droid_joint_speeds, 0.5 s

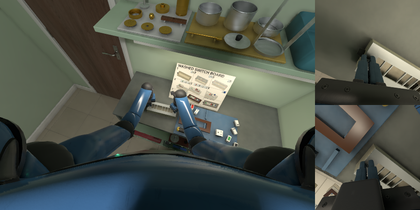R joints -12 12 78 0 -90 157, 499 -130 898, -1 0 -100, -56 83 0, 8. L joints -17 24 61 0 -84 -157, 552 75 898, 0 0 -100, 11 -99 0, 7. Torso joints 845. Base. Camera 95 1 1752, 47 1 -88, 2 -100 0

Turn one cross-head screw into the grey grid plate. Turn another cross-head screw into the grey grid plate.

[0.00, 0.00, 0.00, -0.01, 0.00, 0.01, 0.76, 0.00, 0.00, 0.00, 0.00, 0.00, 0.00, 0.76, 0.000, 0.000, 0.000, 0.000]
